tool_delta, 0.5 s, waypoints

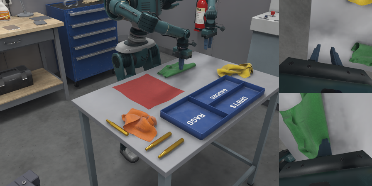R 244 634 1432, 0 100 1, 67 1 -75, 0. L 444 573 1623, 1 100 -1, -74 0 -67, 33. Base. Camera 665, -1 49 87, 100 2 0

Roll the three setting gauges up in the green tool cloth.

R500520501500500500500 L500500500 B500500500
